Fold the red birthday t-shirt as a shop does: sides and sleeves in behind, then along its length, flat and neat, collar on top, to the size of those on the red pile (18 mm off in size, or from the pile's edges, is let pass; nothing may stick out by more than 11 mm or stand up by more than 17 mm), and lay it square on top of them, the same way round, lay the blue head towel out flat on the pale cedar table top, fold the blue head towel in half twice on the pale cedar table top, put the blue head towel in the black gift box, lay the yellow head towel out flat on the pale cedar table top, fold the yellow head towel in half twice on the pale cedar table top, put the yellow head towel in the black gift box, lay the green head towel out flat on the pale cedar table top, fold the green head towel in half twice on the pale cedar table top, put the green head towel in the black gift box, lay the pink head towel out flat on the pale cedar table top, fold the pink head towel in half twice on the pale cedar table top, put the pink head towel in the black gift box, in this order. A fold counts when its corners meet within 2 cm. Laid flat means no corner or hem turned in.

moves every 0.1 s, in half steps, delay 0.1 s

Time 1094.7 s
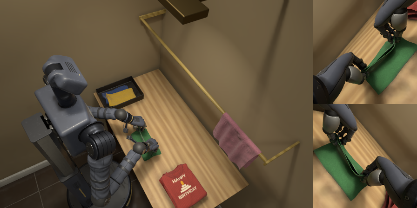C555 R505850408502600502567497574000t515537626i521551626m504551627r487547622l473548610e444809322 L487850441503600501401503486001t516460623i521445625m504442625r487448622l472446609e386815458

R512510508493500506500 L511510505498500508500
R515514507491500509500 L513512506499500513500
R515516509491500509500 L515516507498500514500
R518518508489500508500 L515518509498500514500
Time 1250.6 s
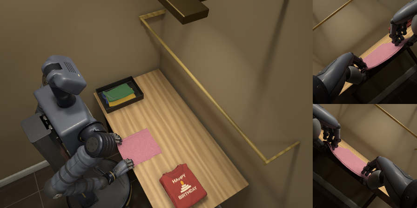C555 R471866388548576543557435551009t515536623i521559625m504561625r487558622l473560609e393786327 L452867424561578515424563482001t516457621i521442624m504440624r487443621l472441610e342806445

R496494498l500498500e501494489 L496494498t500501501i500502500m500500501
R496494498e502494490 L496492498t500502501i500501500r500501500l500501500
R496496498i499492498e502496490 L497492496
Rm501497499r500499500l500499500e501498494 Lt500500501i500502500m500501500r500501500l500502500
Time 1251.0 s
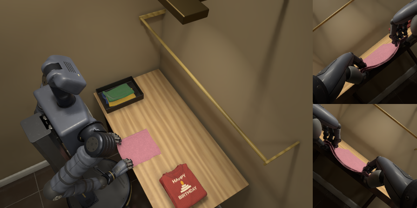C555 R470865388548576543557435551001t516543622i521558624m504560624r487556622l473558609e393785325 L451865423561578515424563481002t516459622i521442624m504441625r487444621l472442610e341806444

R500498500 Lt500499500r500501500
Rt501509496r500499500l500499500 Lm500501500r500501500
Ri500492497m500497499 Lt500498499i500502499m500502499r500502500l500501500
Rr500499500
hold
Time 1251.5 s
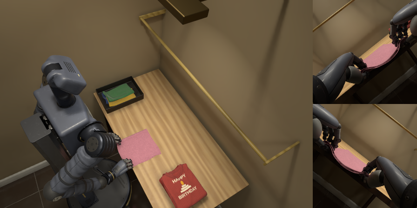C555 R470865388548576543557435551001t516542622i521557625m504558624r487554622l473557609e393784324 L451865423561578515424563482001t516459622i521443624m504442624r488446621l472444610e340805444

Lm500501500
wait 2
R502494501497500501500e502496492 L504494502499500502500
R505488503496500505500e500492485 L505488503498500504500
R509482504492500507500e500488480 L509482504497500505500
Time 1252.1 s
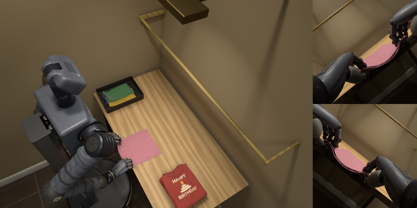C555 R470864388547577542558437552001t516542622i521557625m504558624r487554622l473557609e393784322 L452864423560579515424562481001t516459622i521443624m504442625r488446621l472444610e339805443

R512476508491500509500e502486477 L512476508498502508500
R517468510490498513500e508484468 L517470510497502516500
R519464511486498516500e513488468 L521466512495502520500
R524466511487498514500e515494472 L525464514496504518500t500497500e499490446
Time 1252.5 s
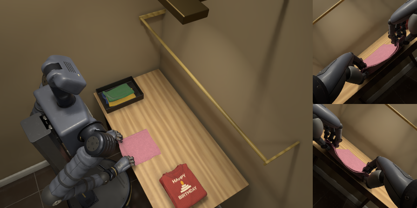C555 R473859390541584537562445556001t516542622i521557625m504558624r487554622l473557609e394782318 L454859425553584512418554481001t516459622i521443624m504442625r488446621l472444610e337803437

R526468514488496512500e520502476 L526464514498504514500t500495499i500503499
R530468516488496512500 L530466516498504514500t500497500
R531470519488496512500 L530472516497504516500i500503500l500501500
R531474519490496511500 L530476516497504516500
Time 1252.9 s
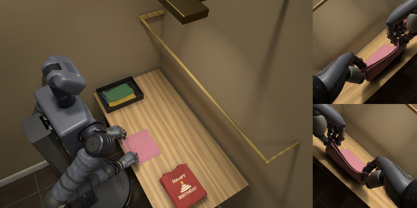C555 R478852392532590529565457562001t516542622i521557625m504558624r487554622l473557609e398782312 L460852428543590509412544482001t516458623i521443624m504442625r488447621l472444610e339804435

R533476515490498511500 L531478514497504516500t500497499m500502500r500501500
R533478515490498511500 L533478513497504516500i500503499l500501500
R534478518489496510500 L535480514497502516500r500502500
R536480521489496510500 L537482520497502516500t500496499i500504499l500502500
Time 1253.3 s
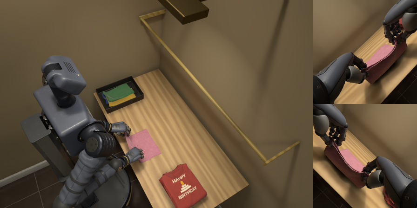C555 R484847396523594523567467567001t516542622i521557625m504558624r487554622l473557609e407787309 L466847431532594506407533483001t516459623i521444625m504443625r488447621l472445610e349810446

R537484520489498510500 L537484520497504516500m500502499
R537488520488498512500 L537486520497504516500
R535490519488496512500e573540510 L536490517498504514500t500495498
R535496519489496510500e573538514 L536498517498502514500e564510532
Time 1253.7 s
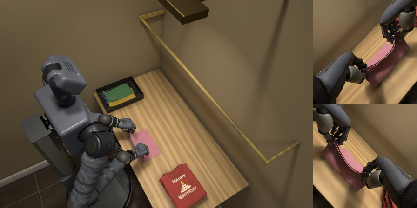C555 R493844400514598514567480571001t516542622i521557625m504558624r487554622l473557609e424798311 L475844435520598503403520485000t516459624i521444625m504444625r488449621l472447610e365814453

R535504519489498510500 L536504517497502516500
R535512519488500512500 L535510519496502518500
R533516520488498512500 L535516519497502516500
R530518516489498510500 L530518516498500514500m500502500
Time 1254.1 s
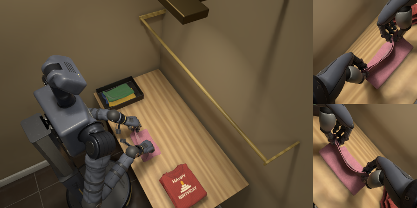C555 R500846404505600505567492573001t516542622i521557625m504558624r487554622l473557609e437805317 L482846439508600501401508486000t516459623i521444625m504444625r488449621l472447610e378815458

R525518512491500509500 L525518512499500513500
R517516510495500506500 L516516508500500509500
R510510507496500505500 L511510505499500506500
R505504504 L505504503
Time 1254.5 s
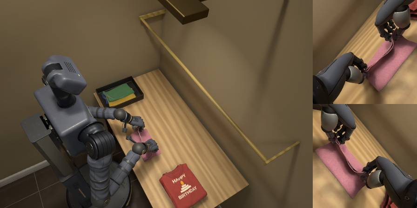C555 R504850406501600501567499574001t516542622i521557625m504558624r487554622l473557609e443808321 L485850441501600500401501486000t516459623i521444625m504444625r488449621l472447610e384815459

hold
R500500500
hold
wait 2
R504502502497500501500 L503502504499502502500
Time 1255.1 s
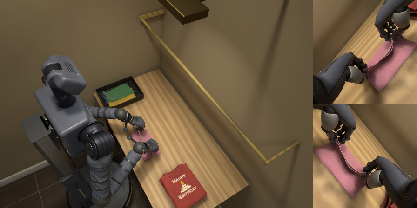C555 R504850406500600500568500574001t516542622i521557625m504558624r487554622l473557609e444808322 L486850441500600500401500486000t516459623i521444625m504444625r488449621l472447610e385815459

R509504504496498503500 L508504506500502504500
R515506507496498505500 L515508509499500506500
R519510507493500506500 L520510509500500509500
R521514507489500508500 L520512509499500513500
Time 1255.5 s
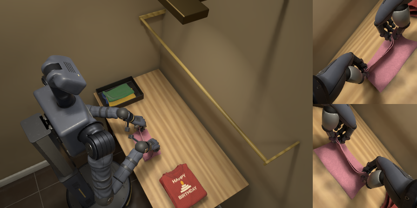C555 R507851407497600496567505574001t516542622i521557625m504558624r487554622l473557609e448810325 L488851443495600499401495487000t516459623i521444625m504444625r488449621l472447610e390815459

R521516507489500510500 L520516509498500514500
R519518507489500510500 L516518508498500514500
R513520506489500510500t501510497 L511520505498500514500
R505522503 L505520503
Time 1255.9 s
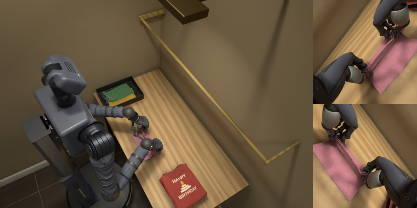C555 R510855409489599488566516573000t516542622i521557625m504557624r487554622l473557609e455812330 L491855444484599498402484487000t516459623i521444625m504444625r488449621l472447610e397813459

R500522500 L501522503501500503500
R496520498l500499500 L497522501
R498518499t501510496i499491497r500499500 L496520498
R500516500 L498514499
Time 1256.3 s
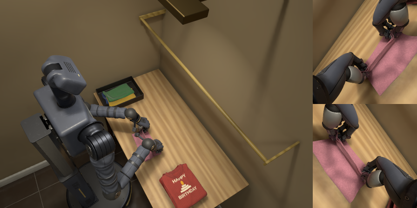C555 R510860408489599487566517573000t516543622i521558625m504557624r487554622l472556609e455812331 L491860444483599498402483487000t516459623i521444625m504444625r488449621l472447610e398813459

R500512500 L500510500
L500506500
hold
Rm500498499
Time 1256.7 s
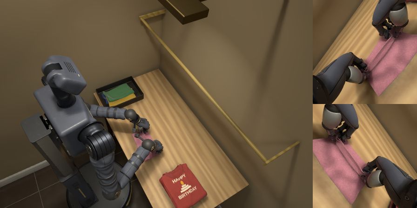C555 R510861409489599487566517573000t516543622i521558625m504557624r487553622l472556609e455812331 L491861444483599498402483487000t516459623i521444625m504444625r488449621l472447610e397813459

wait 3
Rt501509496
Rt501508497i499492498m500498500 L502500501t500497499i499502499r500499500l500499500
Lt499503501i500498500m500498500r500494500l500494500
R502502501t500504498i500495498m500499500r500502500l500501500 Lt499506501i500496500m500496500r500492500l501494500
R503502504t500496501i500501500m500503501r500506500l500506500 L504500502t499508501i500496500m500495500r500492500l501494499
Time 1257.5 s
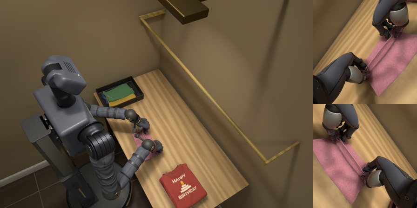C555 R510861408489599487566517573000t516543622i521557625m504557624r487553622l472556609e455812331 L492861444483599498402483487002t515460624i521443625m504444625r488445621l472444610e397813459

R505500504t499489502i500505500m500505501r500509500l500507500 L506500501t500508500i500495500m500495500r500493500l500493500
R505500504t499489502i500505500l500508500 L506500501t500504500r500496500
R505500504t500489501i500507500m500506500r500507500l500507500 L506500501t500505500i500495500m500495500r500495500l500493500
R504500506t500495500i500504500m500503500r500504500l500504500 L506500501499500502500
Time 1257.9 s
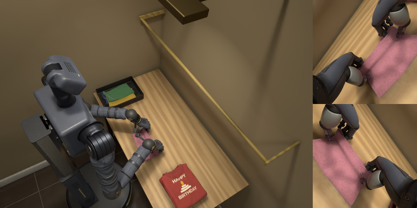C555 R511861409489599487566517573016t515532624i521562625m504562625r487563622l472565609e456812332 L493861444483599498402483487016t515469624i521437625m504437625r487437621l472435609e399813459

R504500506501500503500t500494500i500506500m500505500r500506500l500506500 L507500499t500505500i500495500m500495500r500495500l500494500
R506500507l500504500 L509500500t500504500
R507500508500502500500t500494500i500505500m500506500r500505500l500506500 L513498501t500505500i500495500m500495500r500495500l500495500
R509500509m500504500 L514498502
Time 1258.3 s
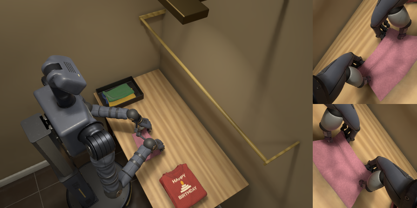C555 R512861411488598487566518573026t515526624i521568625m504567625r487568622l472570609e457813333 L494861444482598498402482487026t515474624i521433625m504433625r487432621l473430609e400813459

R510500511t500495500i500505500m500505500r500505500l500505500 L514500502t500505500i500495500m500495500r500495500l500495500
R510498511t500496500m500504500 L514500502
R507496508t500496500i500504500m500504500r500504500l500503500 L510496502t500504500i500496500m500497500r500496500l500497500
R505492504m500502500 L504492500r500498500
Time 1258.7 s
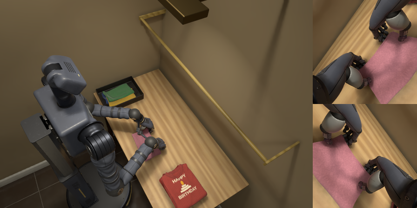C555 R514861413488598487567518573038t515520624i521573625m504574625r487574622l472576609e459813336 L498861445482598498402482487037t515479624i521427625m504427625r487426621l473424609e404812459

R501482503 L501482498l500499500
R500472500 L500472500
R498470499 L500470500
R498472499 L497472501
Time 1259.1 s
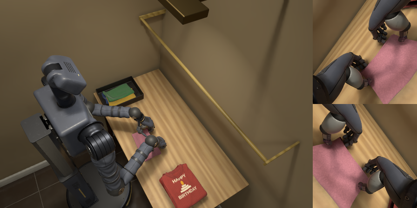C555 R514857413488598487567517573040t515519624i521575625m504574625r487575622l472576609e459813336 L498857445483598498402482487039t515480624i521425625m504426625r487425621l473423609e404812459

R497474496 L494474499
R494476493 L489478499
R488480488 L486480498e491500515
R485482484 L479482497e487498523
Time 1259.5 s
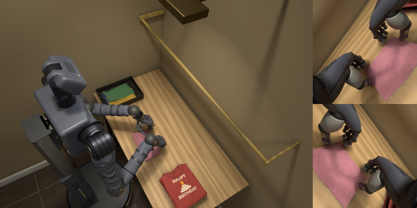C555 R514852412488599488567517573040t515519624i521575625m504574625r487575622l472576609e460813335 L496852445482598498402482487039t515480624i521425625m504426625r487425621l473423609e404812459

R485486484 L478486499e486498525
R487488485 L479490497e486500520
R488492488 L484492497e490500513
R493496492 L489494499
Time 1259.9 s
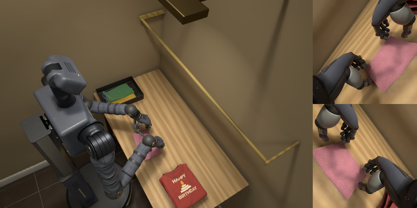C555 R510849409488598487567517573040t515519624i521575625m504574625r487575622l472576609e457812331 L492848444483598498402483487039t515480624i521425625m504426625r487425621l473423609e401812464

R495498496 L494498499
hold
hold
hold
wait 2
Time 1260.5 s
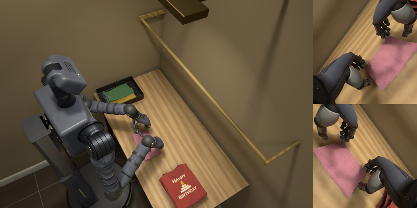C555 R510848408488598487567517573040t515519624i521575625m504574625r487575622l472576609e457812331 L491848444482598498402482487039t515480624i521425625m504426625r487425621l473423609e400812465

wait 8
R503496495501500498500 L500498500499504497500t500501500i500499500m500499500r500499500l500499500
R507490490504500497500l500501500 L501494498499508497500t500503500i500498500m500497500r500497500l500497500
R509484485504500495500 L500490496499514497500
R513478482506502492500i500501500m500501500r500501500l500501500 L502488492500518496500t501504500i500496500m500496500r500496500l500496500
R515474476509504491500 L504488491501522494500t501504500m500496500r500497500l500497500
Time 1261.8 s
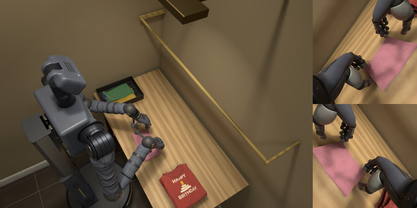C555 R511846406491599490567514573040t515519624i521575625m504574625r487575622l472577609e456810327 L491847443484599498401484495044t514483624i521424625m504423625r487423621l473421609e400811467

R517470473511504492500t500499500m500501500l500501500 L505488489499526493500t500504500i500496500r500497500l500497500
R519468474511502490500 L504488491499528493500t500504500i500496500m501496500r500496500l500496500
R518470475510502489500m500501500 L503490488499528493500t500504500
R518472475510504489500 L503492488499528493500t500505500i500496500m500495500r500495500l500497500
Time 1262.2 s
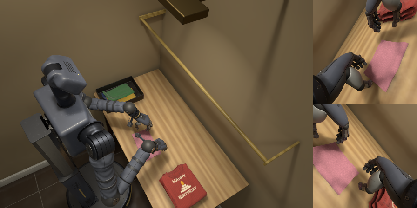C555 R515840401497600497569505572042t515519624i521575625m504575625r487576622l472578609e455808322 L492845442489599501401489511052t515487624i521419625m504419625r487419621l472417609e400810470

R517474477510504489500t500499500i500501500r500501500l500501500 L503494488499528493500t500503500m500497500r500497500l500497500
R516474481511502490500 L506498487498528495500t500505500i500495500m500495500r500495500l501498500
R516476481511502490500 L507500485497528496500t500503500m500497500r500497500l500497500
R517476482510504487500 L507502485499528497500t500505500i500495500m500495500r500495500l500497499
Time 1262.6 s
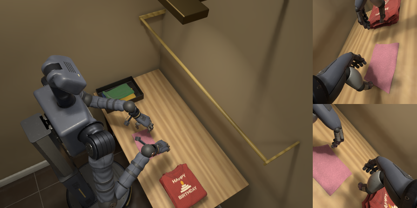C555 R519834396506600506571492570043t515518624i521576625m504576625r487577622l472579609e451805315 L494844439494600502406494534063t515492624i521414625m504414625r487413621l473412609e402808474

R517478483510504487500 L505504485499530497500m500497500r500497500l500497499
R515480487510504487500 L506504483497530496500t500506500i500495500m500495500r500495500l500495498
R515480487512502488500 L506508483496530498500t500503500i500497500m500497500r500497500l500497499
R515482487512502488500 L507508481497530496500t500505500i500495500m500494500r500494500l500495498
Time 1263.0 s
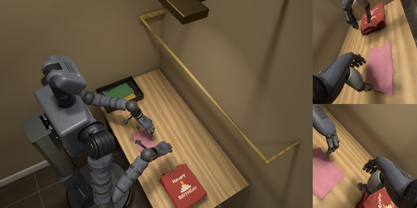C555 R523830394514598512571482568044t515518624i521576625m504576625r487577622l472579609e448803312 L495844436496600502414495552072t515497624i521410625m504410625r487409622l473408608e404807476

R517482488510504487500t500499501m500501500r500501500l500501500 L507510481499528497500m500496500r500496500
R517480488510504487500 L506510483499528497500t500506500i500495500m500494500r500495500l500495498
R517478488512502488500 L503512484496530498500t500504500m500497500
R518476489512502488500t501500500 L502514486496530498500t500505500i500495500m500495500r500495500l500496498
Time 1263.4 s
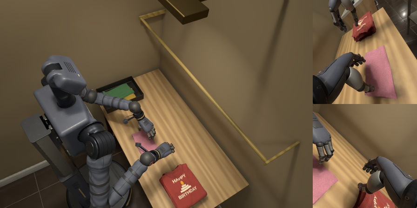C555 R527825391523595520571470564045t514517625i521576625m504577625r487577622l472579609e445801309 L496846432498600502428498569083t515502624i521404625m504404625r487403622l473403606e408805478

R518476489511504485500 L502516486497528496500
R521472488514504484500 L500520487497526496500t500504500i500496500m500496500r500495500l500497498
R523466489516504481500 L497524488498522499500t500503500i500497500m500496500r500496500l499497498
R524468491516502479500 L496532489498518499500t500503500i500497500l499496498
